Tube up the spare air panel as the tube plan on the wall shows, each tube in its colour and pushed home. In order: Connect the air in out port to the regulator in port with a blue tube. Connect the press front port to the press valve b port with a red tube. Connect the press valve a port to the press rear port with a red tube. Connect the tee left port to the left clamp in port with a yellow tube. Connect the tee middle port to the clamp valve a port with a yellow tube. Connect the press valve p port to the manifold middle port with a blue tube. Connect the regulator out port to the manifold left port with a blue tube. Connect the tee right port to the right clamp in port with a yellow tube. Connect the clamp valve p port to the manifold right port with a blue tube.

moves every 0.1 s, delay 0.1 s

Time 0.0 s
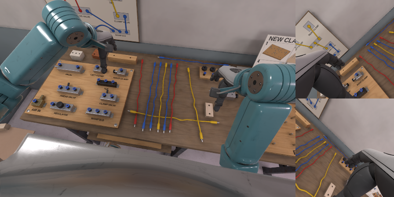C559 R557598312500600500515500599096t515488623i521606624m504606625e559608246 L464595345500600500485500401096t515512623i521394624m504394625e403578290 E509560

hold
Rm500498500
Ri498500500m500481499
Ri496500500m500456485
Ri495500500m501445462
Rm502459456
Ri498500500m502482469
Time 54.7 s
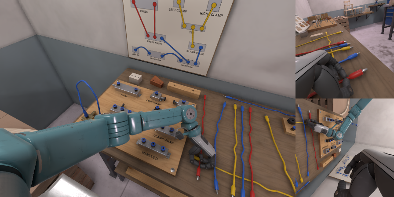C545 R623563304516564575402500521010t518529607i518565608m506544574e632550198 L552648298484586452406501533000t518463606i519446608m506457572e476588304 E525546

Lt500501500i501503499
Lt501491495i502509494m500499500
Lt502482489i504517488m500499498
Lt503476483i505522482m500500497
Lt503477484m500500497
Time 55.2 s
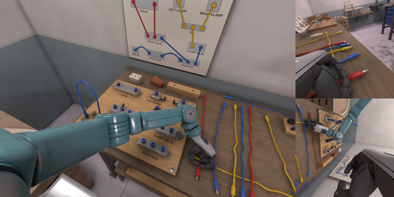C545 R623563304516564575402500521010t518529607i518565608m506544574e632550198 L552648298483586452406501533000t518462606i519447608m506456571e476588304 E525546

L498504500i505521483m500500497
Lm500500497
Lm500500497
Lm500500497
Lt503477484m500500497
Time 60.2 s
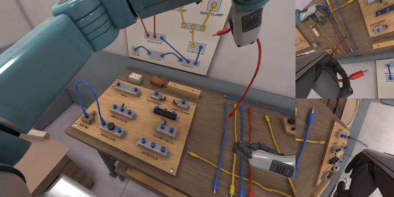C545 R580608305502547588400500502014t518527607i517568608m506544574e627570197 L560537353527530591453421540000t518462607i519447609m506455563e473523322 E525546

hold
hold
hold
hold
hold
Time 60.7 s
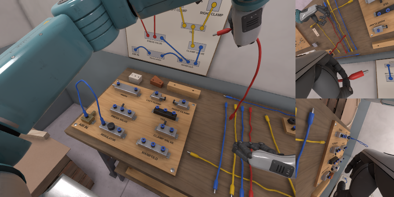C545 R580608305502547588400500502014t518527607i517568608m506544574e627570197 L560537353527530591453421540000t518462607i519447609m506455563e473523322 E525546

hold
hold
hold
hold
hold
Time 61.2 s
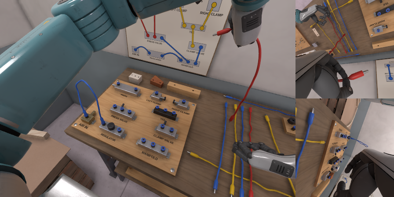C545 R580608305502547588400500502014t518527607i517568608m506544574e627570197 L560537353527530591453421540000t518462607i519447609m506455563e473523322 E525546

hold
hold
hold
hold
hold
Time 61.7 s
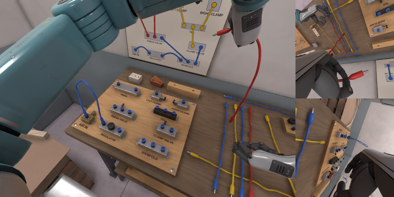C545 R580608305502547588400500502014t518527607i517568608m506544574e627570197 L560537353527530591453421540000t518462607i519447609m506455563e473523322 E525546

hold
hold
hold
hold
hold
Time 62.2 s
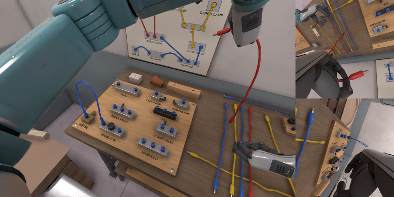C545 R580608305502547588400500502014t518527607i517568608m506544574e627570197 L560537353527530591453421540000t518462607i519447609m506455563e473523322 E525546

hold
hold
hold
hold
hold
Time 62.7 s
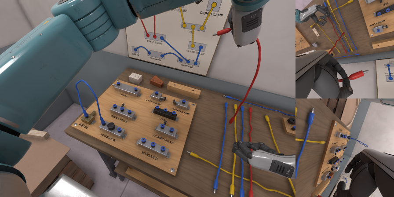C545 R580608305502547588400500502014t518527607i517568608m506544574e627570197 L560537353527530591453421540000t518462607i519447609m506455563e473523322 E525546

hold
R501501505
R502501510
R504503518
R506504524
R509504532501500500500
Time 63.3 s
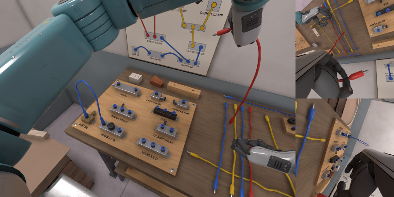C545 R581609310502547588400500502014t518527607i517568608m506544574e625574203 L560537353527530591453421540000t518462607i519447609m506455563e473523322 E525546

R509505537502500499500
R508505535
R506504529
R504502520
R502501512e498499511
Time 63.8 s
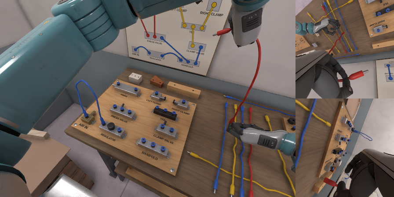C545 R585611326502545589400501501014t518527607i517568608m506544574e621580214 L560537353527530591453421540000t518462607i519447609m506455563e473523322 E525546

R501500505
hold
R500500500
hold
hold
R500502504499500500500t499501499i500499499
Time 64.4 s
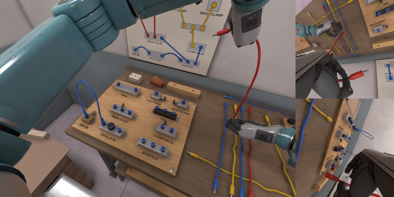C545 R585611329502545589400501502014t518527607i517568608m506544574e620580218 L560537353527530591453421540000t518462607i519447609m506455563e472523322 E525546

R499503509498500499500t500505498i501495498m501500498
R499503513t500503500i500498500m501500500
R499503514499500500500t501507498i501494498m500500498
R500502512499500500500t500499501i500499501m500500501
R500500509t500499500i500498500
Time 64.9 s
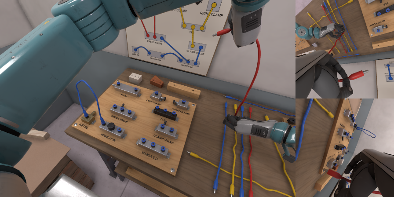C545 R585613334502547588400502501006t518532605i518563606m506544573e618581223 L560537353527530591453421540000t518462607i519447609m506455563e472523322 E525546

Rt500506497i501492497m500500499
R500500501t500503501i500496501m500500501
Rt500503502i500497502
Rt500501502i500498502
Ri501495500
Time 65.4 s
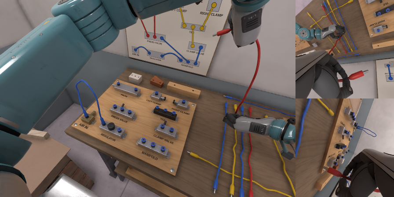C545 R585613336502548588400502501001t518534606i518558608m506543574e618581225 L560537353527530591453421540000t518462607i519447609m506455563e472523322 E525546

Rt500503500i501495500
Rt500503500i500495500
Ri500495499
Rt500504499i501494498
Rt500504497i501495497m500500499
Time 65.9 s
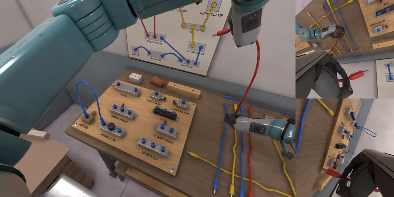C545 R585613336502547588400502501000t518536607i519554609m506543575e618581225 L560537353527530591453421540000t518462607i519447609m506455563e472523322 E525546

Rt502514492i503487491m500500497
Rt503522485i505480484
Rt503525483i505478482m500500497
R500499500m500500497
R500495500m500500497 L497501500498500498500
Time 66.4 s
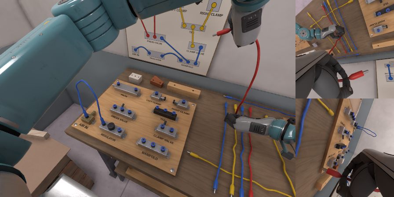C545 R585613336502548588400502502000t518537607i519553608m507544570e618581225 L560537353527530591453421540000t518462607i519447609m506455563e472523322 E525546

R500488500m500500497 L492503499496500496500
R499477500500501500500t503524482m500500497 L485507498493500492500
R498467500500502500500m500500497 L478510498490501489500
R498455499500503501500m500500497 L470514497487501485500
R497446499500503501500m500500497e514472501 L465517497485500482500t501487492i503514491
